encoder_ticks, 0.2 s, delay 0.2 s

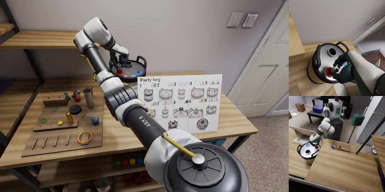R joints 68 26 53 -27 -109 68, 542 -565 238, 0 0 -100, -21 -98 0, 15, tips 13 31 125, 24 62 125, 6 61 125, -10 41 57, -22 40 52. Torso joints 282. Base. Head -56 38. Camera 84 -75 609, 38 -65 -65, -83 -56 7
2825,2343,2654,1744,807,2827,15,13,31,125,24,62,125,6,61,125,-10,41,57,-22,40,52,282,0,0,2048,1410,2480

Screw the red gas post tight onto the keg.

2647,2483,2972,2125,895,2435,21,13,28,125,24,64,125,6,64,125,-10,41,57,-22,41,52,282,0,0,2048,1410,2480
